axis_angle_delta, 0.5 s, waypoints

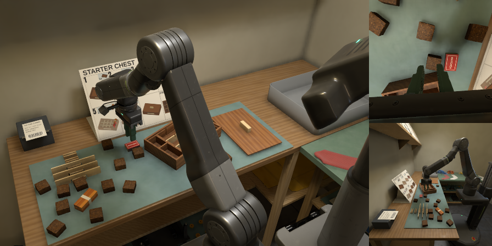R 603 67 967, 0 -1 -100, 99 16 0, 22. Base. Camera -312 363 1741, 69 -40 -60, -48 -88 2

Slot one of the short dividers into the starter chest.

position: 1.7 19.2 -2.7; rotation: 0.04 -0.03 -1.00 8.3
